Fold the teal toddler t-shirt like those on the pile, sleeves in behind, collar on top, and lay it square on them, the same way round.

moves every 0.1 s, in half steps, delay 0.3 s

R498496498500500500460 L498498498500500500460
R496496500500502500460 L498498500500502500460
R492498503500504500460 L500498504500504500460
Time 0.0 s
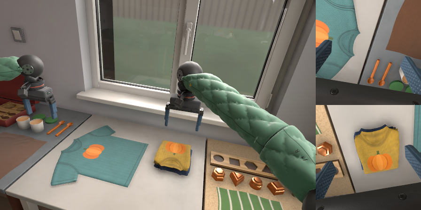C528 R530606409500600500402500519110e579570293 L382615428500600500402500519110e266576379

R485502509500506500460 L505502510500506500460
R479504516500510500460 L509504515500510500473
R474508522500514500472 L514506523500514500500
R466512527500520500500 L517508531500520500500
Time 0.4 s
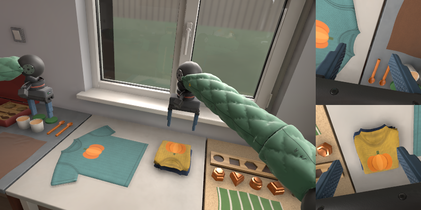C528 R529607410500600500402500522070e579570294 L382616429500600500402500522047e267577380

R459516534500524500500 L519512537500524500500
R453520538502528500500e469488557 L524516542502530498500
R449524542502532500500 L528520546502534498500
R451526542500536500500 L526520546500534500500e547514530
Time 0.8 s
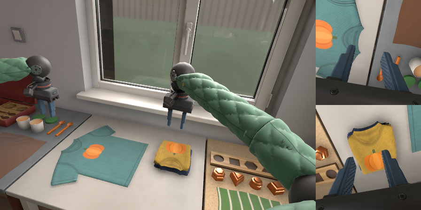C528 R523610416500600499406500535042e575568301 L386618435499600499406500535042e272578384

R451528542500536500500 L528522544500536500500e549514530
R451532540502536500500 L528526544502536500500
R457532538502536500500 L523528540502536500500
R459534536500538500500 L521526538502536500500
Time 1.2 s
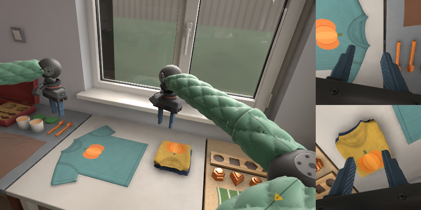C528 R512616425500600499418500557042e569566312 L392623446500600499418500558042e280581389

R459536534500538500500 L521528534500538500500
R462538531502536500500e464502551 L519530533502536500500
R466538529502536500500e466504549 L519532531502536500500
R470538525500536500500 L516532527500536500500
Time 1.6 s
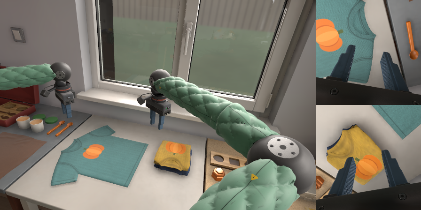C528 R504624433500600499437500577042e563566321 L398629454500600499436500577042e287585394

R470542523500536500500 L516534525500538500500e534524517
R474544522502536500500 L514538523502536500500
R476544520502536500500 L512536521502536498500
R479544516500536500500 L511538517500536498500
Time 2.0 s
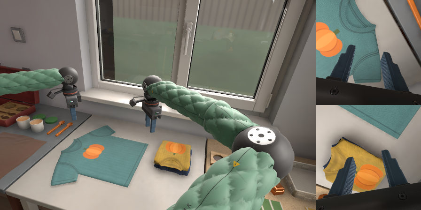C528 R498633440500600499459501591042e558566328 L402637460499600499460500591042e292589397

R481548512500536500500 L509540515500536500500
R483550511502538500500e475518536 L509544513502538500500
R489548509502536500500e479516532 L507542509502536500500e523528510
R490544505500532500500 L502540506500532500500e521524510
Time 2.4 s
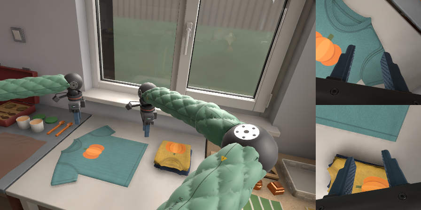C528 R493644444500600500485500599042e555569334 L404646465500600500485500599042e296594399

R492542503500530500500 L502534504500528500500
R494538502500526500500 L500532504500526500500
R496530502500520500500 L500526502500522500500
R498522500500516500500 L500520498500516500500
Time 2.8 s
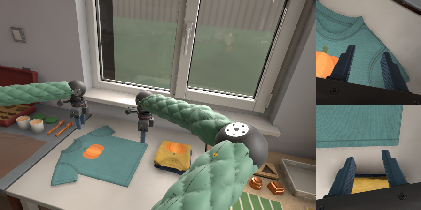C528 R491656446500600500513500599042e552571337 L406656467500600500512500599042e297598400

R500516498502512500500 L500512498502512500500
R500508496502508500500 L500506498
R500502496 L500502498500504500500
hold
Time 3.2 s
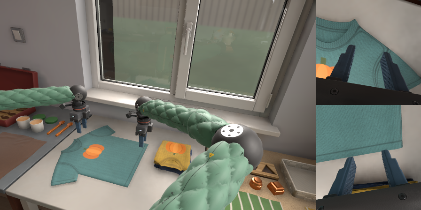C528 R491661446500600500524500597042e552573338 L406661467500600500524500597042e298601400

hold
hold
hold
hold
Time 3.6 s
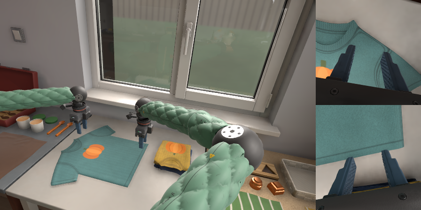C528 R491661446500600500524500597042e552573338 L406661467500600500525500597042e298602400

R498496498 L498494496
R498494496
hold
L498496498
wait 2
R498500498 L500500498
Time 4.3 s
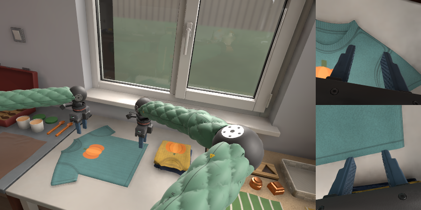C528 R491661446500600500524500597042e552573338 L406661467500600500525500597042e298602400

R498504498 L500504498
R500510498 L498512498
R500516500 L498518498
R500520500 L500520498
R500520498 L500520498
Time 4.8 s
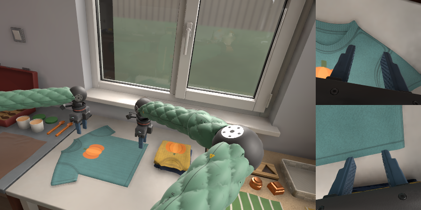C528 R491662446500600500524500597042e552574339 L406662467500600500525500597042e298602400

R500520498 L500518498
R498520498e488516519 L498520498e512514505
R498520498 L498520498
R498518498 L498520498
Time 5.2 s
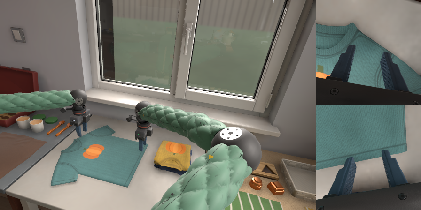C528 R491667446500600500524500597042e552576339 L406667467500600500525500597042e298605401

R500514498 L500514498
R500506500 L500508498
hold
R498500498
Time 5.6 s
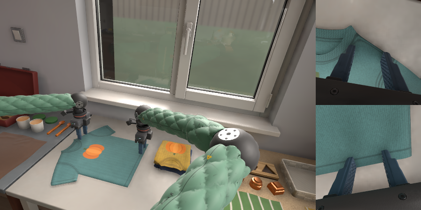C528 R491671446500600500524500597042e552577340 L406671467500600500525500597042e298606401

hold
hold
R500500498500500500497 L500500498500500500497
R500500498500500500508
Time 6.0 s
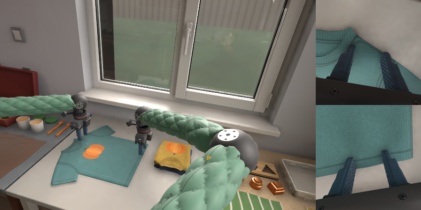C528 R491672446500600500524500597042e552577341 L406672467500600500525500597042e298607401

hold
R498500498500500500497 L498500498502500500497
hold
L498500498500500500497
R500500498500500500497
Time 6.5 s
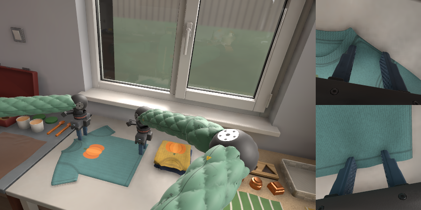C528 R491672446500600500524500597040e552578341 L406672467500600500525500597036e298607401

L500500500500500500497
R500500498500500500497
L498500498500500500497
R500500498500500500497 L498500498
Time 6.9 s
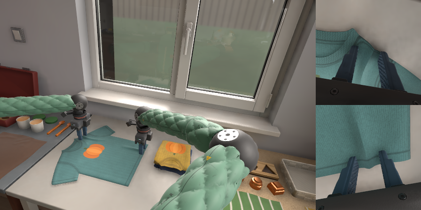C528 R491672446500600500524500597033e552578341 L406672467500600500525500597030e298607401

L498500498502500500497
R500500498500500500497
L498500498500500500497
R498500498500500500497
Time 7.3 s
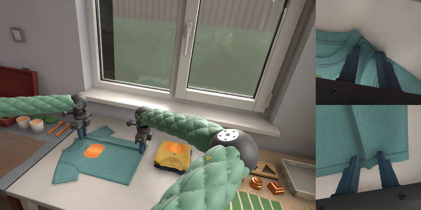C528 R491672446500600500524500597028e552578341 L406672467500600500525500597024e298607401

L500500498500500500497
R500500498500500500497
L498500498500500500497
R500500498500500500497
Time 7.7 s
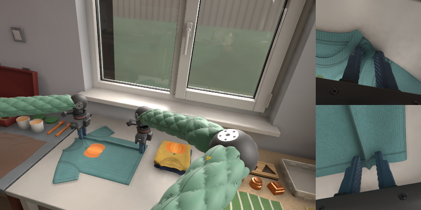C528 R491672446500600500524500597022e552578341 L406672467500600500525500597019e298607401

L498500500500500500497
R500500498500500500497
L500500498502500500497
R500500498500500500497
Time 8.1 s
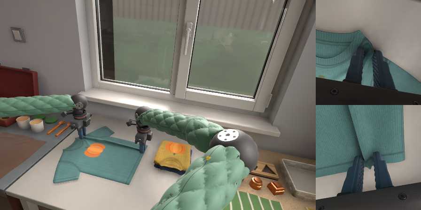C528 R491672446500600500524500597017e552578341 L406672467500600500525500597013e298607401

L498500498500500500497
R500500498500500500497
L498500498500500500497
R498500498500500498497
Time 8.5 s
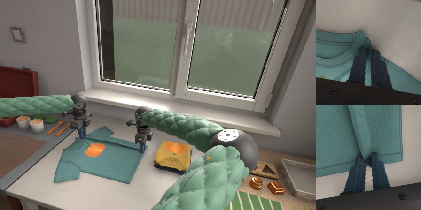C528 R491672446500600500524500597011e552578341 L406672467500600500525500597005e297607401

hold
hold
R500500498
L500500500500500500508
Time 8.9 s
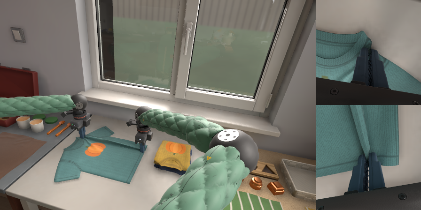C528 R491672446500600500524500597004e551578341 L406672467500600500525500597003e297607401

R500500498500500500508
L498500498500498500508
hold
hold
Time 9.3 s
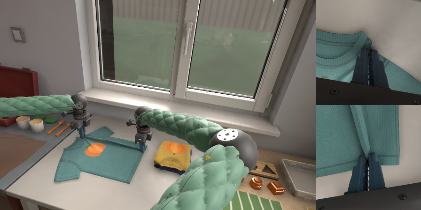C528 R491672446500600500524500597004e551578341 L406672467500600500525500597004e298607401

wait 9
R500496498500500500504 L498494498500500502504
R500488498 L498488498
R500474500 L500476500
R498460500 L500462500
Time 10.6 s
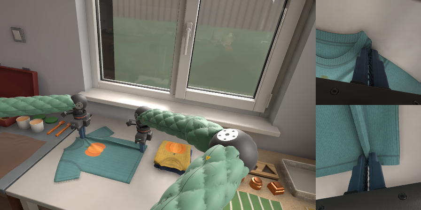C528 R491672446500600500524500597004e552578341 L406671467500600500524500597004e298607401

R498452502 L500452502e514484503
R500452502 L498450504e518482504
R501450506 L501448506e518486504
R503448510 L501448508e523486506
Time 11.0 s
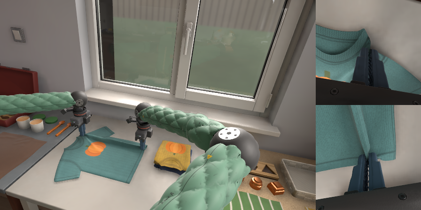C528 R491665446500600500524500597004e552575340 L406665467500600500524500597003e298604401

R501446512 L503448510
R501446512e481490514 L503446512
R501448514e479490516 L503448514
R503452514e479494516 L501454514
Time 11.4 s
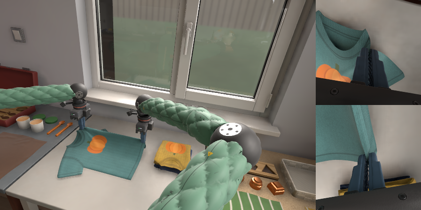C528 R491655449500600500524500597004e551571339 L406655470500600500524500597003e299599401

R501464510 L499464510
R501478506 L501476506
R500488502
R500494498
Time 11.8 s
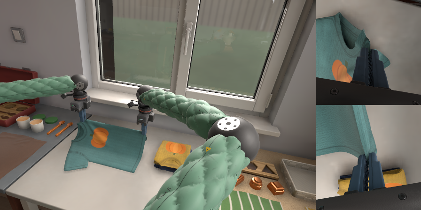C528 R492646452500600500524500597004e548567339 L407646473500600500524500597003e302595401

hold
L498496498
hold
hold
hold
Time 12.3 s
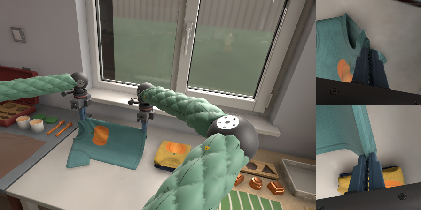C528 R492645452500600500524500597004e548567339 L407645473500600500524500597003e302594401

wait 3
R500494500 L500494498
R500488502 L500490500
R500482504 L500482504
R501474506 L501474508
R501466510 L501466510
R501458514502500500500 L501458512
R501450516 L501450516e535484507
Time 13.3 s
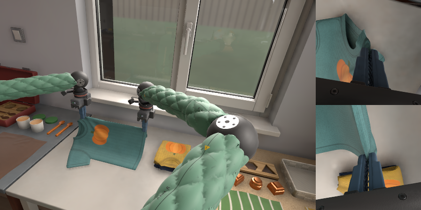C528 R492642453500600499524501597004e547566340 L407642474500600500524500597003e303593401

R502442520 L502444520e539480507
R504434522 L504436524e545476506
R504432524 L504432524
R504432526 L504430524
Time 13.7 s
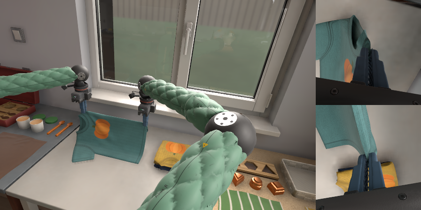C528 R493634456500600500525500597004e545563341 L408634477500600500524500597003e307588401

R504430526e459490532 L504430526
R504430524e456488530 L504430526
R502430524 L504430524502500500500
R504432524 L504432522
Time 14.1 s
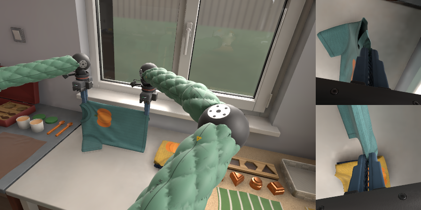C528 R494618463500600500525500597004e540559343 L409619484500600499524501597003e314582401

R504432526 L504430524
R504434524 L504434524e568476502
R504438520 L502442522e566478500
R501446516 L501446516e564484503
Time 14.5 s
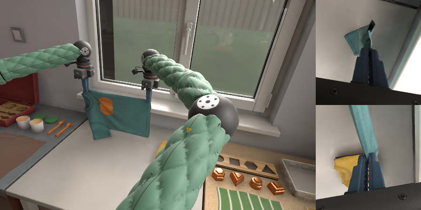C528 R495606468500600500525500597004e533555346 L410606489500600500524500597003e322576401

R501454514 L501454512e560492503
R499462512 L503462512e558494501
R501472508 L501472508
R500480504 L500480504
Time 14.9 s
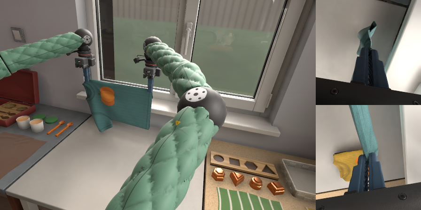C528 R496595472500600500525500597004e527553349 L411595493500600500524500597003e330570400

R500486502 L498486502
hold
hold
hold
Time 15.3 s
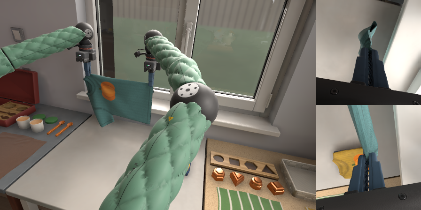C528 R496589475500600500525500597004e524552350 L411589496500600500524500597003e334568400

hold
hold
hold
hold
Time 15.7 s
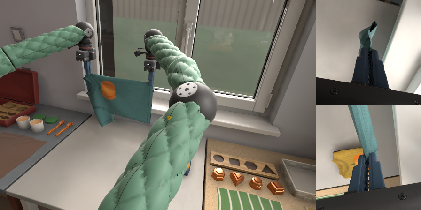C528 R496589475500600500525500597004e524552350 L411589496500600500524500597003e334568400

hold
R497500492 L497500492
R497504488502500500500 L497506486
R494512480504500500500 L494514478504500498500
R492520473504500500500 L492520473506500498500
